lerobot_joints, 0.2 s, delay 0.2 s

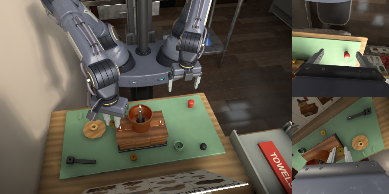R joints 4 34 18 81 -31 74 -131, 525 -194 150, 0 0 -100, -44 -90 0, 24. L joints -46 20 -26 120 -13 50 29, 351 114 104, 0 0 -100, 1 100 0, 105. Torso joints 513. Base. Camera 977 -151 758, -67 11 -74, 17 99 0
{"right_j1.pos": 3.6, "right_j2.pos": 33.9, "right_j3.pos": 18.1, "right_j4.pos": 81.1, "right_j5.pos": -31.1, "right_j6.pos": 73.7, "right_j7.pos": -131.3, "right_grip.pos": 22, "left_j1.pos": -45.6, "left_j2.pos": 20.5, "left_j3.pos": -26.3, "left_j4.pos": 119.8, "left_j5.pos": -12.9, "left_j6.pos": 49.6, "left_j7.pos": 28.8, "left_grip.pos": 96, "t1.pos": 512.6, "forward.pos": 0.0, "left.pos": 0.0, "turn_left.pos": 0.0}

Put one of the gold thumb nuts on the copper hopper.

{"right_j1.pos": 6.6, "right_j2.pos": 33.7, "right_j3.pos": 26.5, "right_j4.pos": 83.3, "right_j5.pos": -34.9, "right_j6.pos": 75.3, "right_j7.pos": -166.5, "right_grip.pos": 0, "left_j1.pos": -45.6, "left_j2.pos": 20.5, "left_j3.pos": -26.3, "left_j4.pos": 119.8, "left_j5.pos": -12.9, "left_j6.pos": 49.6, "left_j7.pos": 28.8, "left_grip.pos": 96, "t1.pos": 512.5, "forward.pos": 0.0, "left.pos": 0.1, "turn_left.pos": 0.0}
